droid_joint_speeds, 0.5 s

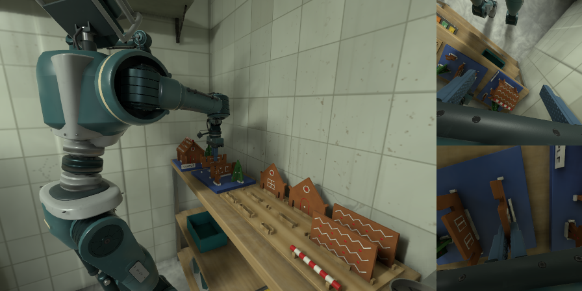R joints 82 3 -102 47 -87 76 -114, 571 -32 83, -2 0 -100, 37 93 0, 7. L joints -20 141 58 116 -38 88 -120, 308 159 446, 0 0 -100, 0 100 0, 110. Torso joints 451. Base. Camera -226 -685 385, 77 60 -22, 62 -79 0

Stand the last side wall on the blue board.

[-0.04, -0.03, 0.00, -0.07, 0.00, -0.03, -0.05, 1.00, 0.00, 0.00, 0.00, 0.00, 0.00, 0.00, 0.00, 0.00, 0.000, 0.000, 0.000, 0.000]
